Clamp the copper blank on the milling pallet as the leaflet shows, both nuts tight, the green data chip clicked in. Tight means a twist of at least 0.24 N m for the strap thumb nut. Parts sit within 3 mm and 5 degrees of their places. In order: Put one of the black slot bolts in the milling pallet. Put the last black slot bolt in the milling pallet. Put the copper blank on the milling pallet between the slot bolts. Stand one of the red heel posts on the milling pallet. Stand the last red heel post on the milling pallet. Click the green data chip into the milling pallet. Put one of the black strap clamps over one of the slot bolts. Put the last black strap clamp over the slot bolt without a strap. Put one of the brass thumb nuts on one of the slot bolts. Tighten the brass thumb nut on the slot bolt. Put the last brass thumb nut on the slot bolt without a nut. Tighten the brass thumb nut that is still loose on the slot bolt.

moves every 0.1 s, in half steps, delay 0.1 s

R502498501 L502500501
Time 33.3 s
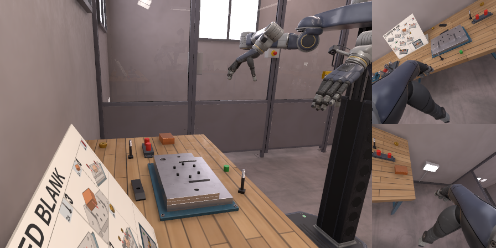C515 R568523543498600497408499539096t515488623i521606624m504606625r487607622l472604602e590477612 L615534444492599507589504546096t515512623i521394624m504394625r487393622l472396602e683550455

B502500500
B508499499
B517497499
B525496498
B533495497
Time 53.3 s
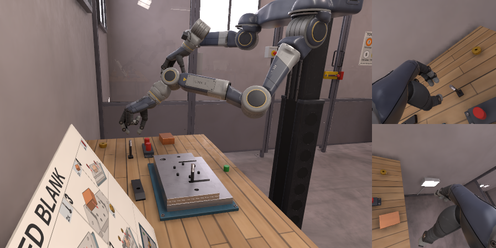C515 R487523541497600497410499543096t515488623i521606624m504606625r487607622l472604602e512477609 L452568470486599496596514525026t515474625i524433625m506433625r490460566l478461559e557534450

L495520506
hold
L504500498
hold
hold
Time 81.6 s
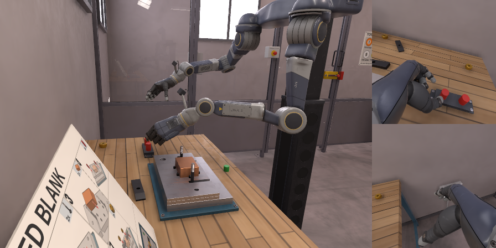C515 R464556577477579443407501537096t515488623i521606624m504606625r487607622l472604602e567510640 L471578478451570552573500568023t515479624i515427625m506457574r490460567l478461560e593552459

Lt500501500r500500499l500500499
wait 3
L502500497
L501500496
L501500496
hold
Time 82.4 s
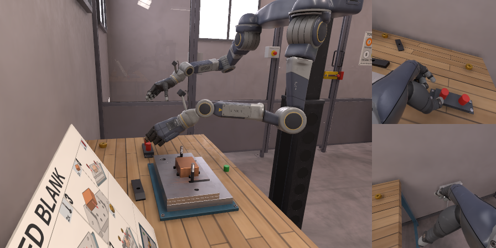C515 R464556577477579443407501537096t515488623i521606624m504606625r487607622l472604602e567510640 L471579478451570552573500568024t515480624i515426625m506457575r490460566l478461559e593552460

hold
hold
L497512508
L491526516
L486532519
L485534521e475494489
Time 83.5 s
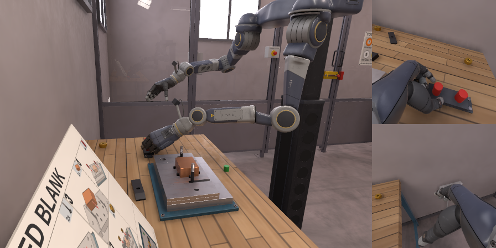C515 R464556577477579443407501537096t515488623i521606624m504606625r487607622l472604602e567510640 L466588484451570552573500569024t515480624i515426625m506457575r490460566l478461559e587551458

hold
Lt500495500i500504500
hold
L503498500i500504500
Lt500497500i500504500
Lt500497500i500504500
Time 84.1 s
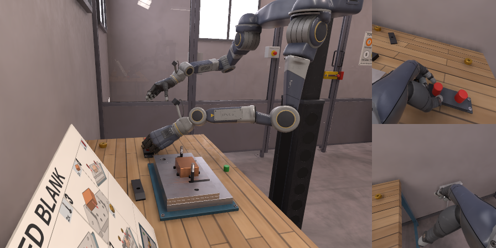C515 R464556577477579443407501537096t515488623i521606624m504606625r487607622l472604602e567510640 L466588484451570552573500569018t515476624i515430625m506457574r490460566l478461559e587551458

Li500504500
Lt500497500i500504500
Lt500497500i500504500
Lt500497500i500504500
Lt500497500i500504500
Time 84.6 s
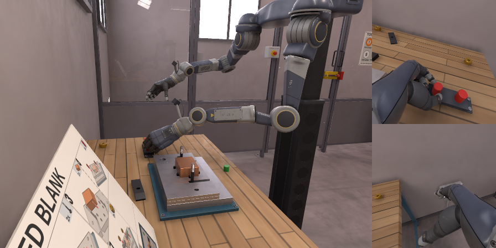C515 R464556577477579443407501537096t515488623i521606624m504606625r487607622l472604602e567510640 L466588484451570552573500569009t515471624i516436626m506457574r490460566l478461559e587551458

Lt500497500i500505500
Lt500501500i500501500
Lt501492498i501509497m500500498r500500499l501500499
Lt501484495i502516494m500500497r500500497l501500497
Lt502479493i503520492m500500497
Li503518493m500500497r500500497l501499497
Lt502479493i503519493m500500497r500500497l501499498
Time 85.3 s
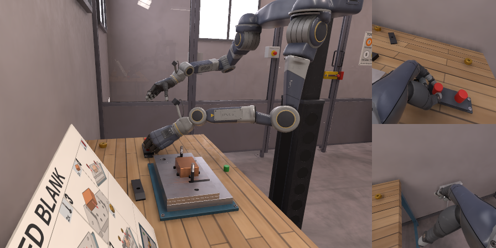C515 R464556577477579443407501537096t515488623i521606624m504606625r487607622l472604602e567510640 L466588484451570552573500569007t515469624i515439625m506457572r490460563l479461557e587551458

Lm500500497l501499498
Lm500500497r500500497l500500498
hold
Lt502480493m500500497r500499497l500500498
L501488498
L502470497m500500497l500499498
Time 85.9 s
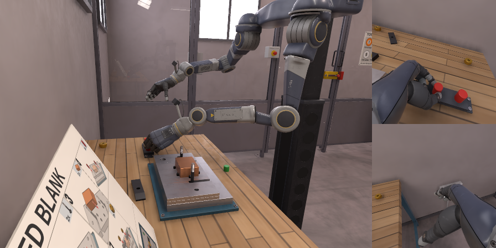C515 R464556577477579443407501537096t515488623i521606624m504606625r487607622l472604602e567510640 L466588484451570552573500569007t515469624i515439625m506456567r490460558l479460553e587551458

L505450494500498500500
L509434487500496500500m500499498r500499499l500499499
L513418479500494500500
L515406476500490500500
L519400471500488500500m500499499r499499499
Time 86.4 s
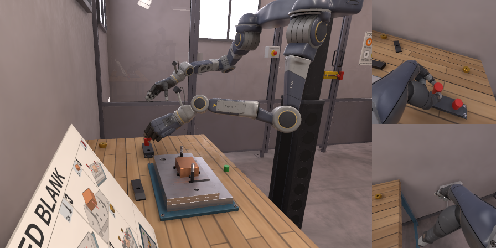C515 R464556577477579443407501537096t515488623i521606624m504606625r487607622l472604602e567510640 L467574481449570550570500571007t515469624i515439625m506455564r490459557l478459551e589551458

L521400461500488500500e491496486
L528412449500488500500e496496485
L536428434502488501500e506500492
L542446419502488501500
L548466411500488500500
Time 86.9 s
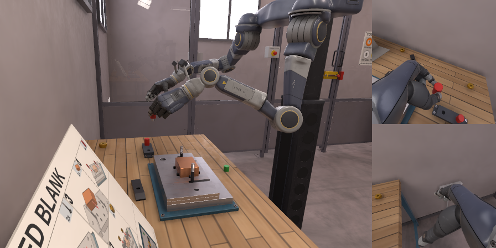C515 R464556577477579443407501537096t515488623i521606624m504606625r487607622l472604602e567510640 L474548467443570544561500580007t515469624i515439625m506455563r490458556l478459551e590551456

L550482405500488500500
L551492403500488500500
L551496403500490500500
L550500405500490500500
L550500405500488500500
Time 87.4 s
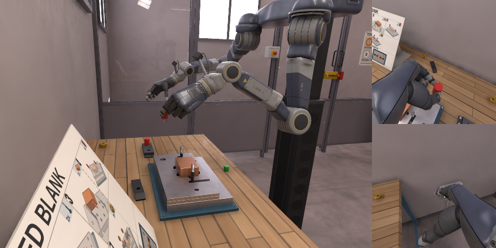C515 R464556577477579443407501537096t515488623i521606624m504606625r487607622l472604602e567510640 L486545443439570538553500585007t515469624i515439625m506455563r490458556l478459551e597552460

L550498405500488500500
L551504403500488500500
L551512406500488500500
L549524409500488500500
L546540414500486500500
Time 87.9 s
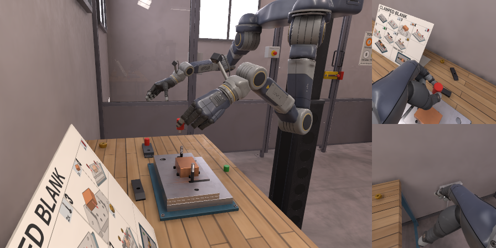C515 R464556577477579443407501537096t515488623i521606624m504606625r487607622l472604602e567510640 L499546417435570531543500590007t515469624i515439625m506455563r490458556l478459551e600553462

L538560428500486500500
L529580447500488500500
L523588462500488500500
L520582470500490500500
L514568481498492499500
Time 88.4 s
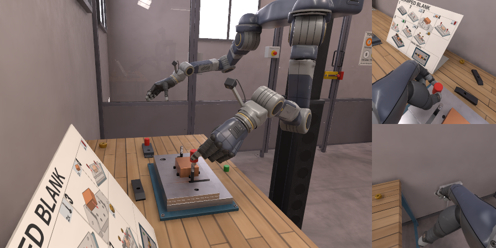C515 R464556577477579443407501537096t515488623i521606624m504606625r487607622l472604602e567510640 L508564399432570524532499595007t515469624i515439625m506455563r490458556l478459551e602553467

L508550489
L505530496
L504512498
hold
hold
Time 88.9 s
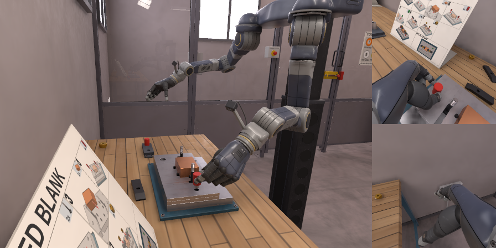C515 R464556577477579443407501537096t515488623i521606624m504606625r487607622l472604602e567510640 L510576396432570521529500596007t515469624i515439625m506455563r490458556l478459551e603553469

hold
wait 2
L500498503
hold
L502498501
hold
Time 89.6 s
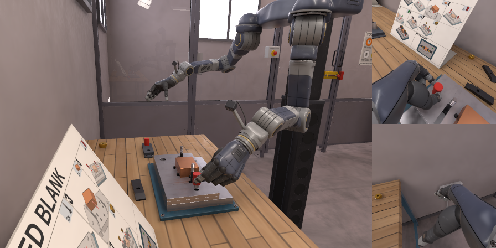C515 R464556577477579443407501537096t515488623i521606624m504606625r487607622l472604602e567510640 L510576396432570521529500596007t515469624i515439625m506455563r490458556l478459551e603553469

hold
L503502500500500503500
L503508500
L504510501
L504508501
L503508500
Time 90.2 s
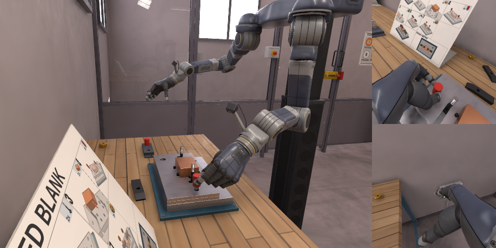C515 R464556577477579443407501537096t515488623i521606624m504606625r487607622l472604602e567510640 L510577396431569521529500596007t515469624i515439625m506455563r490458556l478459551e604553470

L501506498
hold
L502500501
hold
hold
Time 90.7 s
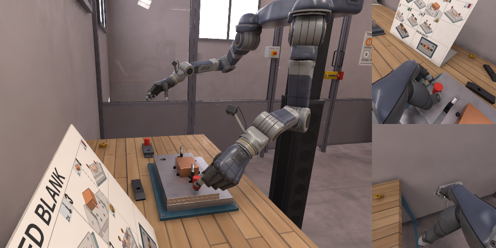C515 R464556577477579443407501537096t515488623i521606624m504606625r487607622l472604602e567510640 L510579396431569521529500596007t515469624i515439625m506455563r490458556l478459551e604553470

L503502500
L503506500
L503508500
L503508500
hold
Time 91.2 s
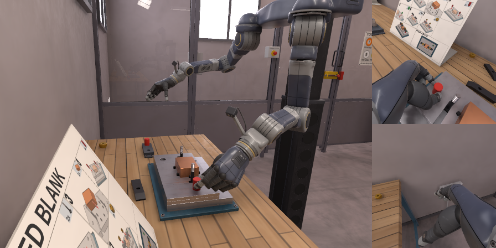C515 R464556577477579443407501537096t515488623i521606624m504606625r487607622l472604602e567510640 L510581396431569521529500596007t515469624i515439625m506455563r490458556l478459551e604553470

hold
Lt502485495i503515495r500499500
L501500498t501495499i501505499
Lt500501500i500499500r500501500
Lt499502500i499498500r500501500
Lt500503500i500497500
Lt500504500i500496500
Lt500509500i500491500m500502504r500500503l500500503
Lm500501504r500501504l500501503
Lt500505500i500494500m500502507r500501507l501502506
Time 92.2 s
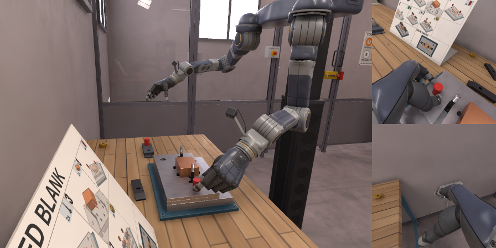C515 R464556577477579443407501537096t515488623i521606624m504606625r487607622l472604602e567510640 L510581396431569521529500596019t515477624i515430625m506456565r490458558l478459553e604553470

Lm500501507
L503496500m500500506r500500504l500500503
L503480500m500499504r500500502l500500502
L496462495r500500502l500500502
L474458478m500500501
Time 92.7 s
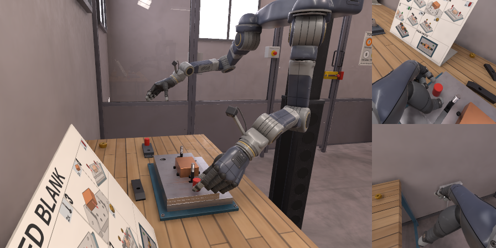C515 R464556577477579443407501537096t515488623i521606624m504606625r487607622l472604602e567510640 L510578396431569521529500596024t515480624i515426625m506456573r490459565l478461558e603553469

L449464458e477494423
L431468445
L426468438
L419460455
L424456479500502500500
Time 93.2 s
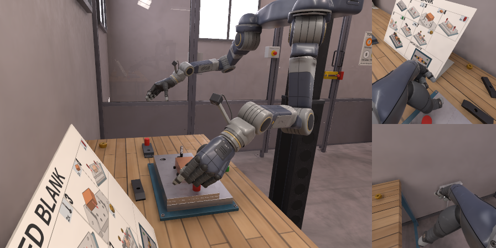C515 R464556577477579443407501537096t515488623i521606624m504606625r487607622l472604602e567510640 L493568384431569521529500596024t515480624i515426625m506456574r490459566l478461559e593549447

L446460530500504500500
L473470577500504500500
L485482601499506502500
L487488605499506502500
L487494605500506500500
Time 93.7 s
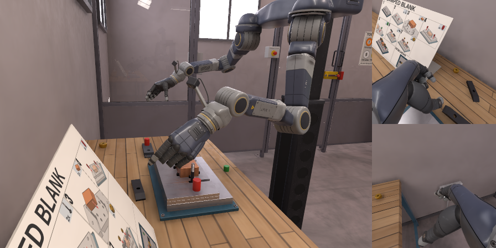C515 R464556577477579443407501537096t515488623i521606624m504606625r487607622l472604602e567510640 L482560399432569524533500594024t515480624i515426625m506456574r490459566l478461559e591550451

L487500602500508500500
L487500602500508500500
L486498604500506500500
L486498604502506501500
L487500602502508501500
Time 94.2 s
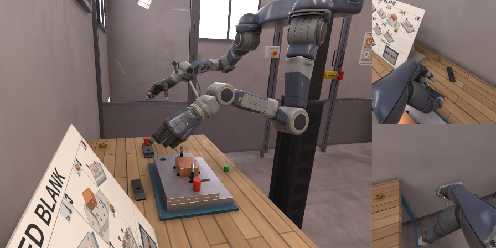C515 R464556577477579443407501537096t515488623i521606624m504606625r487607622l472604602e567510640 L478560425434570527538500592024t515480624i515426625m506456574r490459566l478461559e593552458

L489504603500508500500e505500506
L487506602500506500500
L488512601500506500500
L488518601500508500500
L488526598502508501500
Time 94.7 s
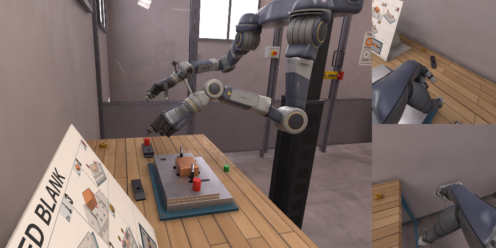C515 R464556577477579443407501537096t515488623i521606624m504606625r487607622l472604602e567510640 L474561453435570531544500590024t515480624i515426625m506456574r490459566l478461559e594552461

L489530596502506501500
L489538593500506500500
L488542591500508500500
L490542585
L493540574500506500500
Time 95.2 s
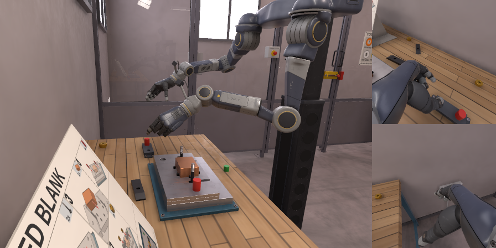C515 R464556577477579443407501537096t515488623i521606624m504606625r487607622l472604602e567510640 L470572483438569536550500587024t515480624i515426625m506456574r490459566l478461559e588551463

L496532556
L497520538502504501500
L499510519
hold
hold
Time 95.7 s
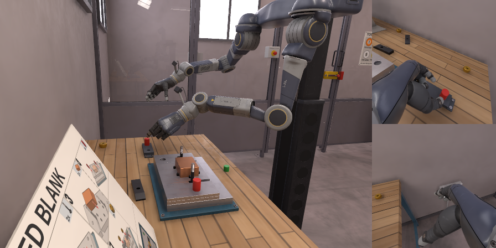C515 R464556577477579443407501537096t515488623i521606624m504606625r487607622l472604602e567510640 L469579495438569538553500585024t515480624i515426625m506456574r490459566l478461559e585551463

hold
hold
L504500498
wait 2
L502498497
hold
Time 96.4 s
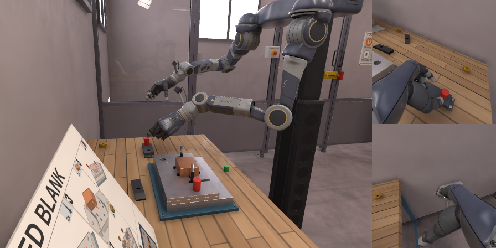C515 R464556577477579443407501537096t515488623i521606624m504606625r487607622l472604602e567510640 L469579494438569538553500585024t515480624i515426625m506456574r490459566l478461559e585551463

hold
L494512505
L486526512
L481532516
L479534515e462490497
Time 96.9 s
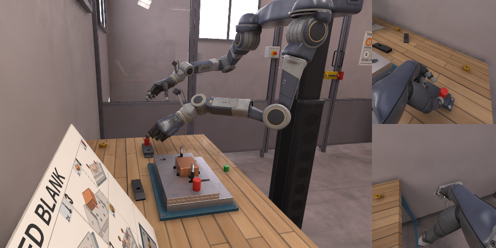C515 R464556577477579443407501537096t515488623i521606624m504606625r487607622l472604602e567510640 L467582495438569538553500585024t515480624i515426625m506456574r490459566l478461559e583550463

L482526511
L490518507
L498510503
hold
L503498500
